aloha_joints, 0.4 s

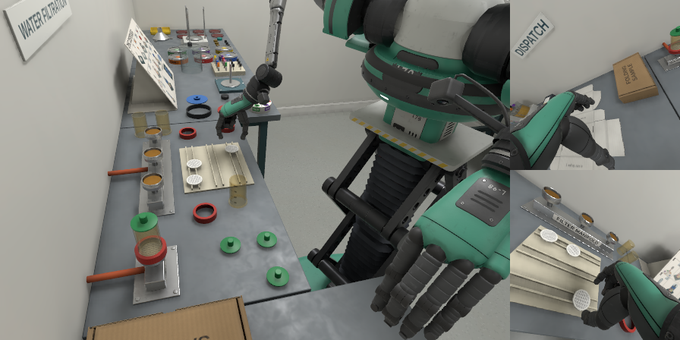R joints 28 109 -81 138 2 -49 119, 260 -419 66, 2 -1 -100, 83 -55 2, 35, tips 15 12 124, 15 82 126, 6 43 74, -10 41 66, -21 39 60. L joints 102 82 -93 130 66 -69 52, 440 270 287, 1 0 -100, -100 0 -1, 96, tips 15 12 123, 21 -106 124, 4 -106 125, -13 -107 122, -28 -104 102. Torso joints 327. Camera 714 330 585, -48 -64 -60, -82 57 3
[1.772, 1.438, -1.621, 2.269, 1.146, -1.207, 0.911, 1.00, 0.015, 0.012, 0.123, 0.021, -0.106, 0.124, 0.004, -0.106, 0.125, -0.013, -0.107, 0.122, -0.028, -0.104, 0.102, 0.491, 1.902, -1.415, 2.414, 0.031, -0.862, 2.074, 0.37, 0.015, 0.012, 0.124, 0.015, 0.082, 0.126, 0.006, 0.043, 0.074, -0.010, 0.041, 0.066, -0.021, 0.039, 0.060, 0.327]

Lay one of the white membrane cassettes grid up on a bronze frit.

[1.772, 1.436, -1.621, 2.269, 1.146, -1.207, 0.912, 1.00, 0.015, 0.012, 0.123, 0.021, -0.106, 0.124, 0.004, -0.106, 0.125, -0.013, -0.107, 0.122, -0.028, -0.104, 0.102, 0.479, 1.837, -1.439, 2.357, -0.015, -0.868, 2.095, 0.37, 0.015, 0.012, 0.124, 0.016, 0.082, 0.126, 0.006, 0.043, 0.074, -0.010, 0.041, 0.066, -0.021, 0.039, 0.059, 0.327]
